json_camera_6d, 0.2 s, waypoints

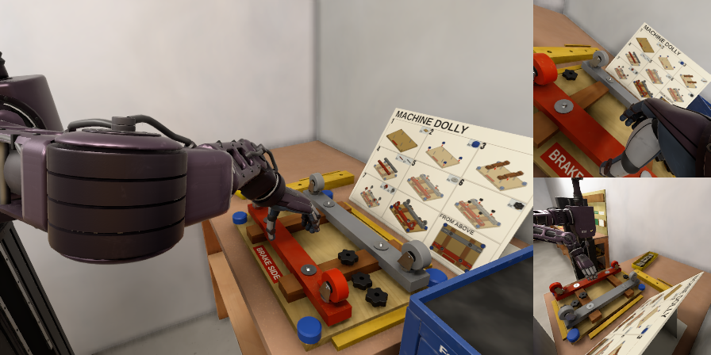R 46 103 612, 3 87 50, 89 -25 38, 65, tips 13 0 104, 18 77 105, 3 77 106, -11 77 102, -24 78 90. Base. Camera 435, -7 -91 -41
{"arm": {"position": [0.046, 0.103, 0.612], "rotation": [-0.456, -0.433, 0.778, 0.889, -0.247, 0.384], "gripper": 0.065, "thumb": [0.013, 0.000, 0.104], "index": [0.018, 0.077, 0.105], "middle": [0.003, 0.077, 0.106], "ring": [-0.011, 0.077, 0.102], "little": [-0.024, 0.078, 0.090]}, "base": [0.000, 0.000, 0.000]}

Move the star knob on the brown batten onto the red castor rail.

{"arm": {"position": [0.084, 0.096, 0.588], "rotation": [-0.414, -0.401, 0.817, 0.909, -0.229, 0.348], "gripper": 0.063, "thumb": [0.013, 0.001, 0.104], "index": [0.018, 0.077, 0.105], "middle": [0.003, 0.077, 0.106], "ring": [-0.011, 0.078, 0.102], "little": [-0.024, 0.079, 0.090]}, "base": [0.000, 0.000, 0.000]}
